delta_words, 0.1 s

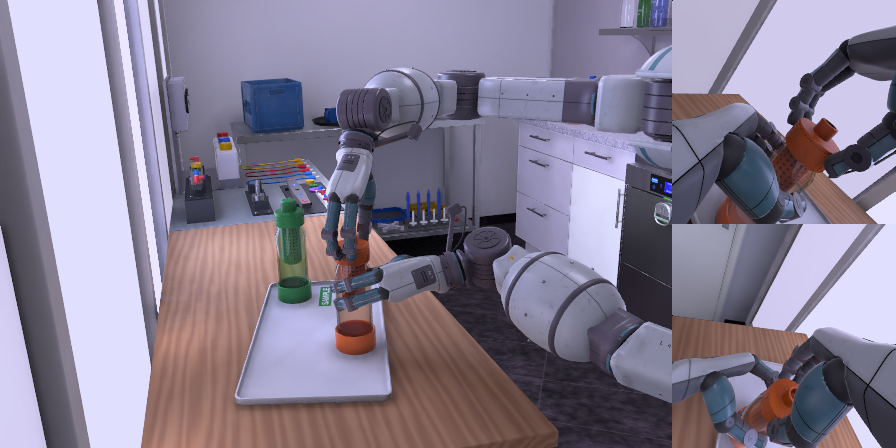R 16 370 1093, 0 100 1, -43 1 -90, 53, tips 21 22 153, 31 94 154, 6 97 154. L 7 451 1094, -78 34 52, 57 3 82, 54, tips 27 -20 153, 31 -93 154, 4 -95 155. Camera 576, -1 29 96, 100 5 0

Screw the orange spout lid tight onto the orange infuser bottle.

R left 1 down 1 near 2 cw 19 tipleft 1 close 15t503536491i499475494m501485496 L near 1 tipaway 0 close 15t501464491i499523495m500512497
